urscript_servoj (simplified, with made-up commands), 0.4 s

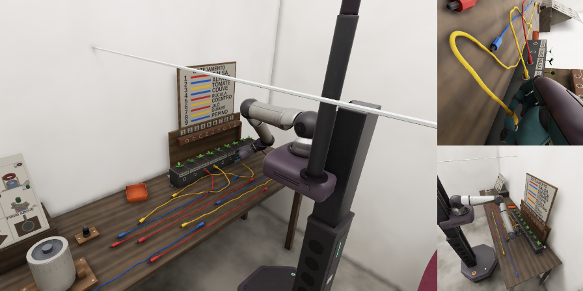R joints 10 95 -44 73 -60 -87 -24, 580 -191 47, 69 -1 -72, 1 100 0, 3, tips 17 34 106, 18 59 108, 7 45 62, -10 43 55, -22 42 51. Torso joints 829. Base. Camera -372 907 834, 65 -63 -43, -69 -72 3
servoj([0.1734, 1.6512, -0.7644, 1.2761, -1.0488, -1.5097, -0.4221])
rq_move(246)
set_thumb([0.017, 0.034, 0.106])
set_index([0.018, 0.059, 0.108])
set_middle([0.007, 0.045, 0.062])
set_ring([-0.010, 0.043, 0.055])
set_little([-0.022, 0.042, 0.051])
set_torso([0.829])
set_base([0.000, 0.000, 0.0000])

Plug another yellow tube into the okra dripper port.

servoj([0.1814, 1.6763, -0.7610, 1.2183, -1.0529, -1.4921, -0.4026])
rq_move(255)
set_thumb([0.018, 0.044, 0.100])
set_index([0.020, 0.048, 0.101])
set_middle([0.007, 0.045, 0.061])
set_little([-0.022, 0.042, 0.050])
set_base([0.000, 0.000, 0.0001])
